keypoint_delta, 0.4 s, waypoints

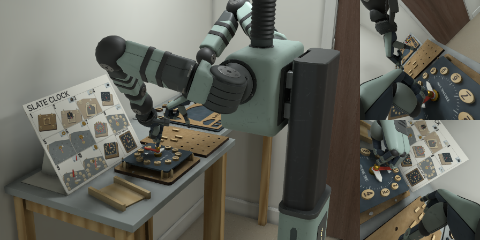R -16 641 1732, 1 100 0, -97 1 24, 59, tips 12 -11 103, 12 85 105, 5 36 62, -8 34 55. L -76 660 1597, 0 100 2, -32 2 -95, 0, tips 18 -37 67, 15 -35 103, 5 -36 62, -8 -34 55. Base. Camera 741, 0 34 94, 100 0 0

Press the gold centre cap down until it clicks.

R499500500500501501500501501t500500500i500503499m500500500r500500500 L499511499499501497499501497t500500500i498490503m500500500r500500500 B500500500
